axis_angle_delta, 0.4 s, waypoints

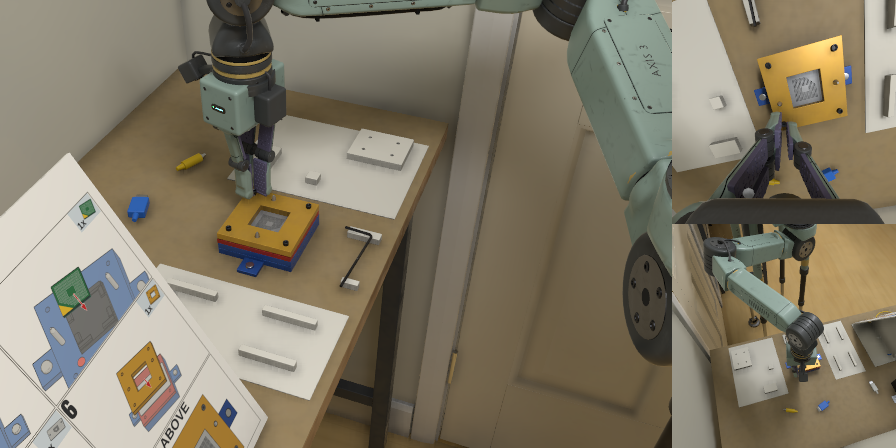R 658 -253 46, 0 0 -100, 47 88 0, 5. Base. Camera 494 461 594, 6 -76 -64, -99 -10 3

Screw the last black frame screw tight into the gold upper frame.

position: -0.5 -0.3 0.1; rotation: 0.00 0.00 -1.00 54.6; gripper: 0.0
base: 0.0 0.0 0.0
